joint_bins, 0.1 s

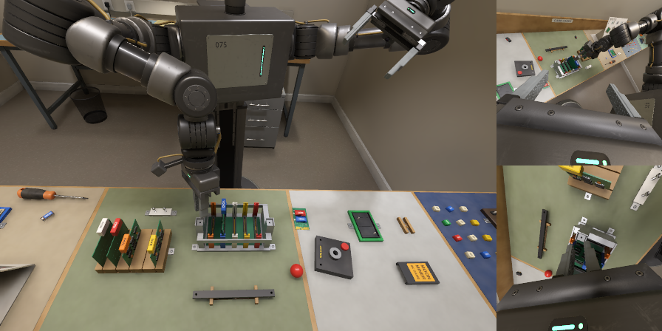R joints 117 23 -122 114 -65 -1 71, 535 -205 146, 26 -7 -96, -93 -29 -23, 19. L joints 108 57 -54 117 -70 33 -50, 451 199 472, 26 -77 -58, -79 -51 33, 110. Torso joints 741. Base. Camera 873 -222 639, -66 26 -71, 29 95 7

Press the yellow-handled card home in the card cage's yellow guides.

126 133 130 126 126 130 151 43 128 128 128 128 128 128 128 255 128 128 128 128
